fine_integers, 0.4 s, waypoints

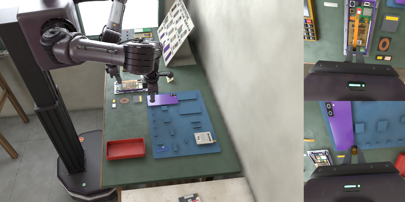R 411 -172 75, 0 0 -100, -15 -99 0, 16. L 277 30 47, 17 -2 -98, -16 -99 0, 9. Base. Camera 209 -1009 947, 16 67 -72, 97 -26 -2
41148,-17214,7489,-31287,2417,56,1638,27686,2991,4722,31090,-2474,2709,941,0,0,0

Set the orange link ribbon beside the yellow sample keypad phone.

41159,-17092,7503,-31372,2437,-10,0,28805,9812,4192,31071,-2484,2696,627,-5,0,-4
